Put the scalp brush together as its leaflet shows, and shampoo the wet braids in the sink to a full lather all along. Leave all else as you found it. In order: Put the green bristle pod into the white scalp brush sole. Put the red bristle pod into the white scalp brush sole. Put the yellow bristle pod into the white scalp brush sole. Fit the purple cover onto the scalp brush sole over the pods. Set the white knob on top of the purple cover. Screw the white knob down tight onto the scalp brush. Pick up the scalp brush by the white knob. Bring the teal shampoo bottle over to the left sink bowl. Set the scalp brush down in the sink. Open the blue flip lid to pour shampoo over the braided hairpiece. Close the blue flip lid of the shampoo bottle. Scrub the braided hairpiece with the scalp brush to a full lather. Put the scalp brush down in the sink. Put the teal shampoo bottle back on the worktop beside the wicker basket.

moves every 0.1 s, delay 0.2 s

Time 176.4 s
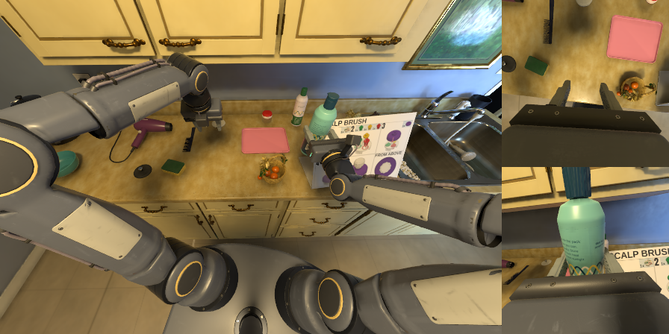C553 R554590360488500599599500512060e585535251 L464598367498594534600500507057e430534277 E510553

R452507500500498500500
R444508500500497500500
R441508498501496500500
R440509496501496500500
R442509494500497500500
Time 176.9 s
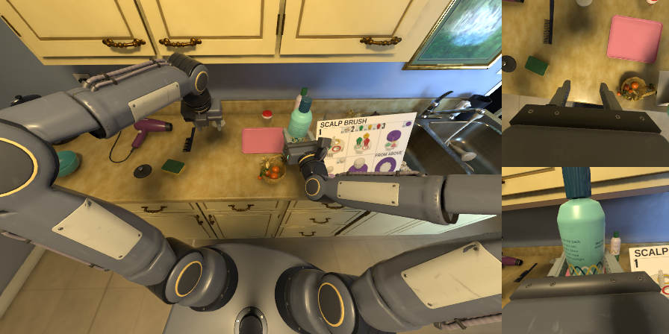C553 R537593361486501599599500514060e583537263 L464598367498594534600500507057e430534277 E510553

R442509494500497500500
R441509493500497500500
R445512495500497500500e460513535
R455524500e459519538
R467537506500498500500
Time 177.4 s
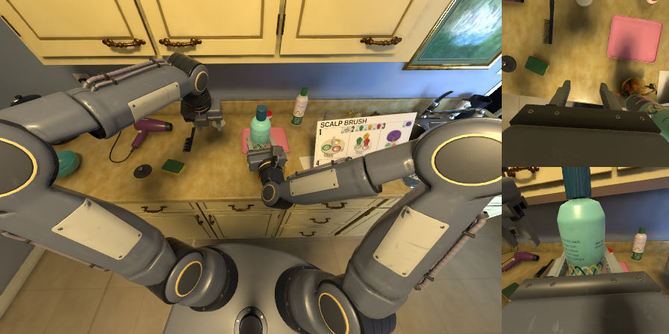C553 R506599359480500598598500520060e569542286 L464598367498594534600500507057e430534277 E510553

R476547511500498500500
R480551513500498500500
R481551513500498499500
R482548512e471539528
R487540508
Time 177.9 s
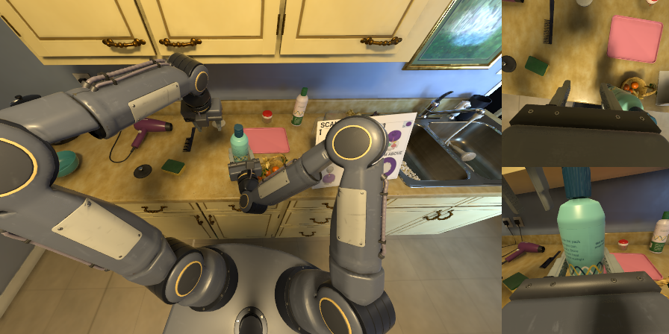C553 R489619363477501597597500523060e551557307 L464598367498594534600500507057e430534277 E510553

R492531504500499500500
R498523501
R501520500
R501513499
R501507499
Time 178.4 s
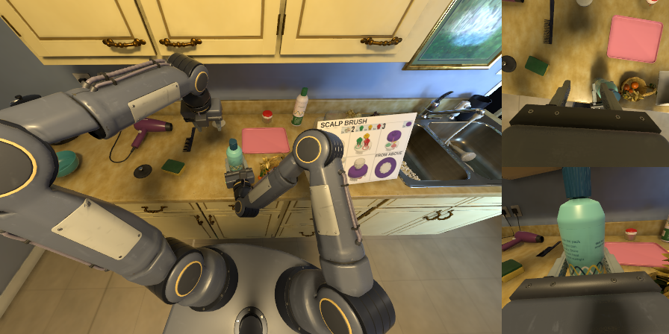C553 R483640367475501597597499525060e540573317 L464598366498594534600500507057e430534277 E510553

hold
hold
hold
R501501498499500500523
hold
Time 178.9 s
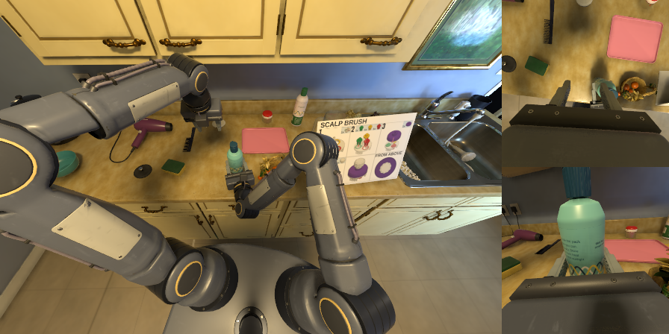C553 R483643367475501597597499525060e539577319 L464598366498594534600500507057e430534277 E510553

R500501498500500499500
hold
hold
hold
R503496494
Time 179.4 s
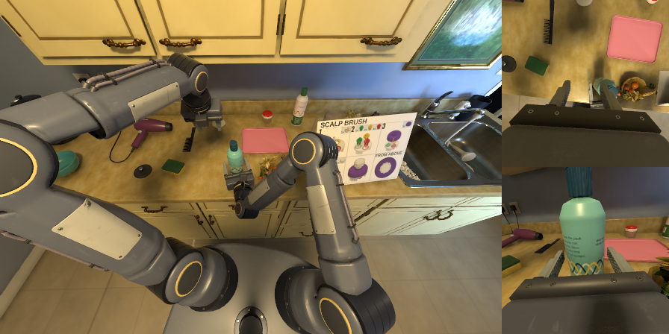C553 R483643367476502597597499524083e539577319 L464598367498594534600500507057e430534277 E510553

R505492484
R507487473e499488493
R509483465e498485491
R510482463e499485491
R510482462e499487491
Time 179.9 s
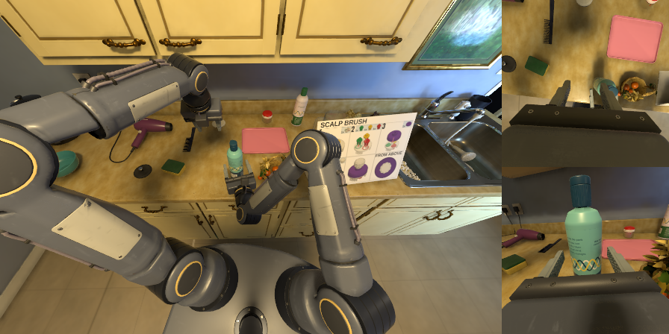C553 R484640360475502597597499525083e539574317 L464598366498594534600500507057e430534277 E510553

R509484465
R508487471
R506490480
hold
hold
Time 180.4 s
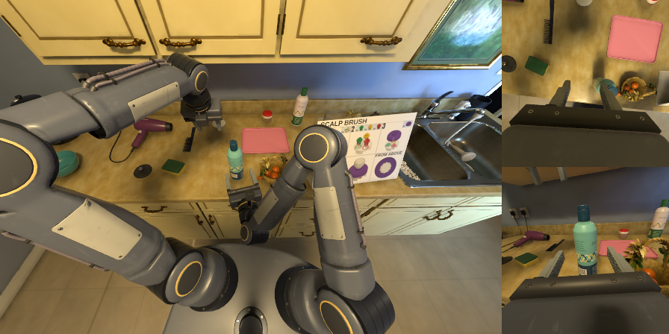C553 R489632343475502597597499525083e539567313 L464598367498594534600500507057e430534277 E510553

hold
hold
R501499498
hold
hold
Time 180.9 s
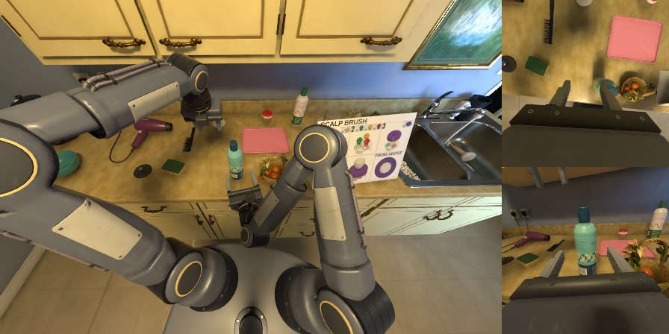C553 R489631342476502597597499524083e538567313 L464598367498594534600500507057e430534277 E510553

hold
hold
hold
hold
hold
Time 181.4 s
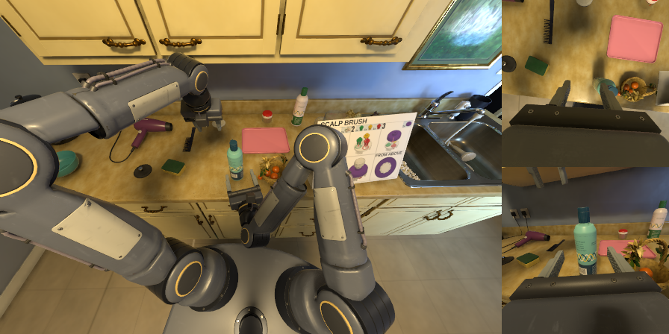C553 R489631342476502597597499525083e538567313 L464598367498594534600500507057e430534277 E510553

hold
hold
hold
hold
hold
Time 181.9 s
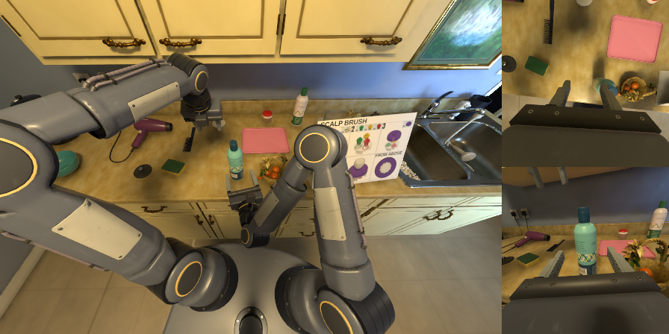C553 R489631342476502597597499524083e538567313 L464598367498594534600500507057e430534277 E510553

done
